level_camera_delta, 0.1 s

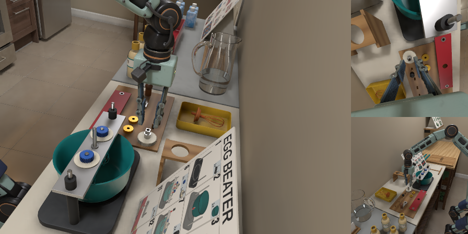R 2 471 619, 0 100 -1, -99 1 16, 30. Base. Camera 1380, 9 59 80, 99 -15 0

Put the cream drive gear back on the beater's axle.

R500505501500500500499 B500500500
